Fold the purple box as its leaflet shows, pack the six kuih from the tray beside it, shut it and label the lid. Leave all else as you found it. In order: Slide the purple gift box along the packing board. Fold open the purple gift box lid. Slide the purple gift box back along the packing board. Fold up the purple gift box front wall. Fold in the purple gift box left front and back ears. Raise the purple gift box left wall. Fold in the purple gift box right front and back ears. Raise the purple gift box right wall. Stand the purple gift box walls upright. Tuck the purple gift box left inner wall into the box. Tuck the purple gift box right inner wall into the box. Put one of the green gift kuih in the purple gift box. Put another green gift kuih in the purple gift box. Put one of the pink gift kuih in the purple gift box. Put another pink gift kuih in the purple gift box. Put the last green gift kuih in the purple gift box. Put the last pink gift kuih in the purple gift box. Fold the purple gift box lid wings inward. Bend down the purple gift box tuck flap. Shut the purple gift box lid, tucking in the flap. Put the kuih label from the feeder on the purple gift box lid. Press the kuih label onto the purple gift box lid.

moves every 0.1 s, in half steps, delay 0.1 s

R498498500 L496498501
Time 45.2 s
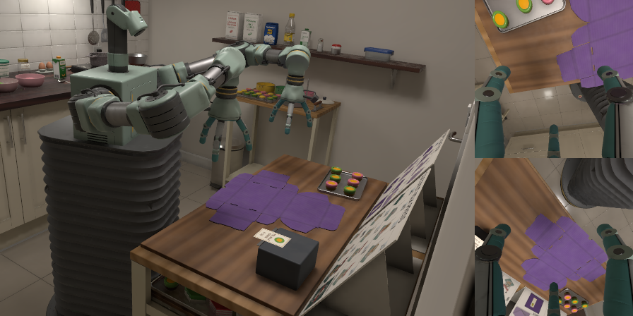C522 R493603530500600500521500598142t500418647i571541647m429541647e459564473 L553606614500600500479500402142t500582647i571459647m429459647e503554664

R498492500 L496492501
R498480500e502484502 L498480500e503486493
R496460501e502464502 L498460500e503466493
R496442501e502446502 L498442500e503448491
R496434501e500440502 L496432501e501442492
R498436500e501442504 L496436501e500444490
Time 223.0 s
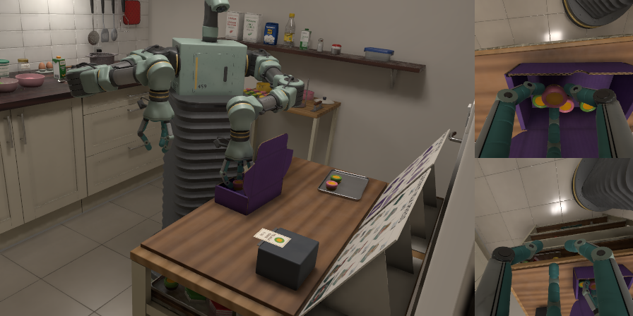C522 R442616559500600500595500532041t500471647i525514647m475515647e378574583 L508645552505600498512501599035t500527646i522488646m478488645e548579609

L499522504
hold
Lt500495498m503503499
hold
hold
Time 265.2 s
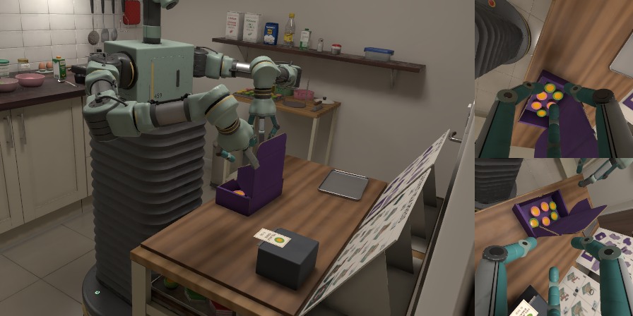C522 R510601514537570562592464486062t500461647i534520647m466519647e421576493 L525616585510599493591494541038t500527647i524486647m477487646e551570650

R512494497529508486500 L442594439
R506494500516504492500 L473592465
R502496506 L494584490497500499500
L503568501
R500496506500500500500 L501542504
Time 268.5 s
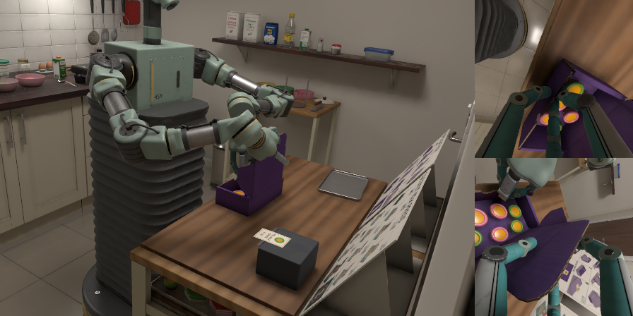C522 R532608540547553571581443489062t500461647i534520647m466519647e436592502 L514643573514598490590491542004t500507647i511493647m492496647e544592637

R487492510468508468500i500499500 Lt500488492i484510490m515509489
R487492511468510468500 Lt500484490i479512486m520511485
R487494510470512467500t500502499 Lt500487492i483510489m516509488
R487494510470510467500i502497500 Lt500490494i487508492m513507491
R487498511469508465500t500503499
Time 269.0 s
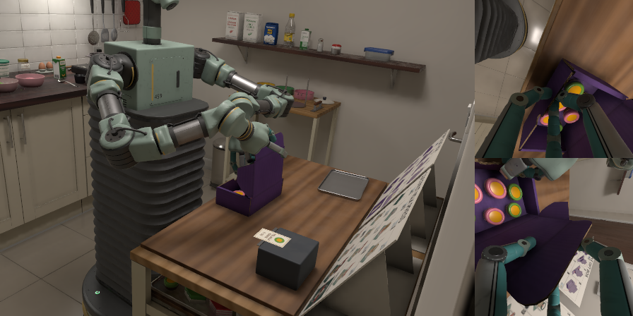C522 R530607541562555556565424501063t500459647i532522647m466519647e427596500 L513643573514598490590491542000t500506646i509494646m494497646e544592637

R487500511467504466500t500504499i504496500 L499496503t500489494i486509492m514508491
R484508513465502466500t500505499 Lt500487493i484510490m516509489
R480514514463500472500i505495500 Lt500486492i482511488m518510487
R482524514464496475500t500504499i506495500 Lt500485491i481512487m519511486
R485532512467490481500i505494501
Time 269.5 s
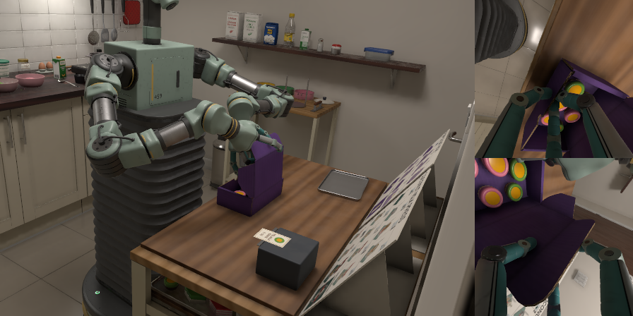C522 R527607544578548540544412520061t500462646i532523646m466519647e418604500 L513643573514598490590491542000t500506646i509494646m494497646e544592637

R492540507473490487500t500501500i505493501
R497544503479490491500t500499501i504492501
R504544500i503490500
R507542497t500498501
R507530497t500497501i501488500
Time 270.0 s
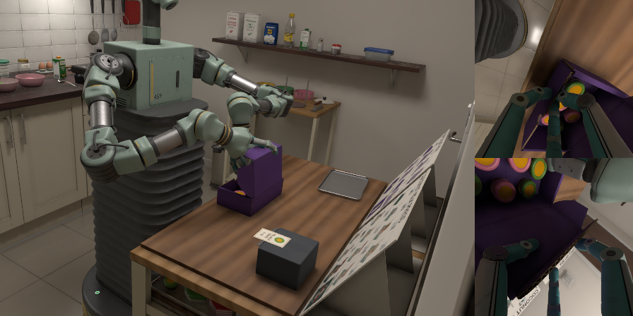C522 R526614544580546539534413535062t500464646i535525647m466519647e415608501 L513643573514598490590491542000t500506646i509494646m494497646e544592637

Ri502487500
Rt500497501i501486499
R501506502t500497501i499487499 Li482512488
Rt500498500i497489498 Lt500490494i488508492m513507491
Ri496491498
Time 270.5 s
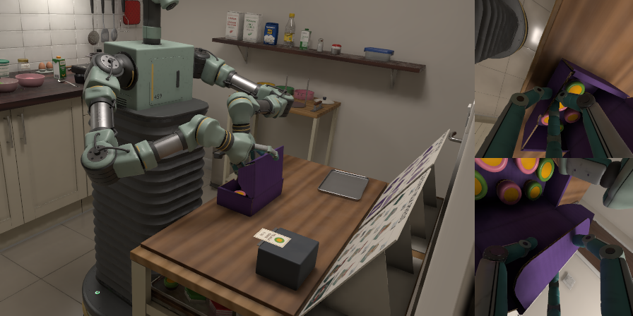C522 R527616544580547538534413536064t500461647i539518647m466519647e415609502 L513643573514598490590491542000t500506646i509494646m494497646e544592637

Rt500500499i496492498 Lt500488493i486510491m515508490
R499498503t500501500i496492499 Lt500486492i484511489m517509488
R495486504t500501500i495493499 Lt500485491i482512487m519511486
R493472505501502502500
R495462504509506505500i495498499 Lt500487493i485510490m516509489
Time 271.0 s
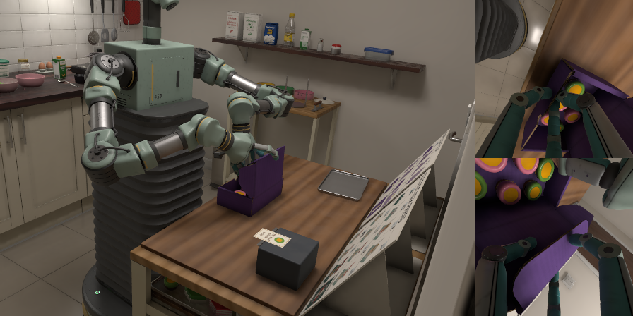C522 R526615544580547538534413536062t500461647i536513646m466519647e416608501 L513643573514598490590491542000t500506646i509494646m494497646e544592637

R502456499517510510500i495500499 Lt500490494i488508492m513507491
R512458493526510518500
R519464488530508521500i498500500
R516476492524504516500i499501500
R507486497i501504501
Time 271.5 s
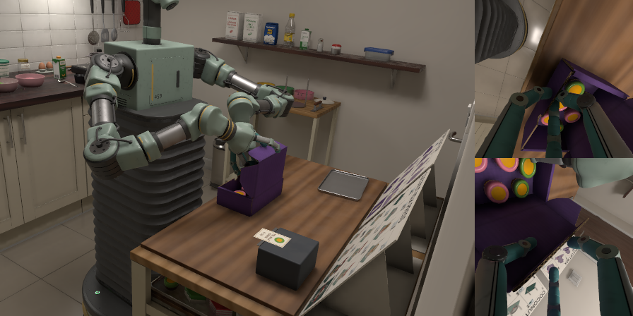C522 R527608543578549540543413522059t500461647i532514646m466519647e419603499 L513643573514598490590491542000t500506646i509494646m494497646e544592637

Ri502505501
Ri502505501
hold
R494496500t500499500i502502500m499501500 Lt500492496i490506495m510506494
R468488485 L497496499t500497498i497502498m503502498
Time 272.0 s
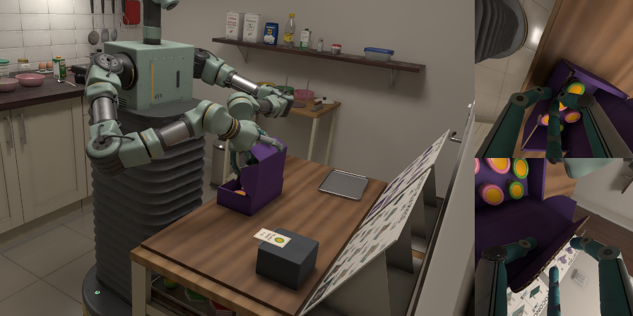C522 R528606543576549542547413517061t500461647i533519647m466519647e420601499 L513643573514598490590491542000t500506646i509494646m494497646e544592637

R438476468m499501500 L495494498t500501500i501500500m499500500
R418468455 L493492494t500502500i502499500m498499500
R414466452 L491488493t500503500i502499500m497498500
R429472457501494504500 L493472494t500504499i503498499m497498499e499490487
R447476463500488506500 L496452501t500513500i510494500m490494500
